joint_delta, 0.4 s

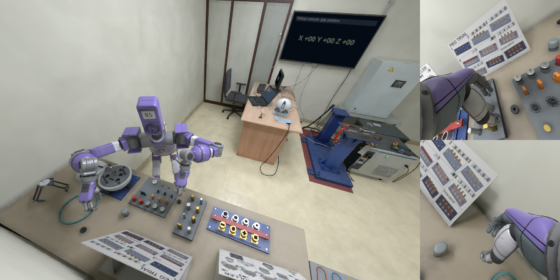R joints 132 62 -67 104 71 -92 47, 569 -295 187, -1 1 -100, 99 -16 -1, 43, tips 15 19 124, 24 77 125, 6 77 125, -9 40 66. L joints 129 54 -68 115 78 -84 40, 534 154 159, 0 0 -100, -94 35 1, 51, tips 15 -14 124, 24 -80 125, 6 -79 125, -10 -41 66. Torso joints 256. Base. Camera 1089 181 1000, -75 18 -63, 19 98 6

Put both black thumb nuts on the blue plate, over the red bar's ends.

R452540465400450592453502t500498500i500501500m500501500r500500500 L421504459518458610433495t500495500i500504500m500504499r500500500 B500500500
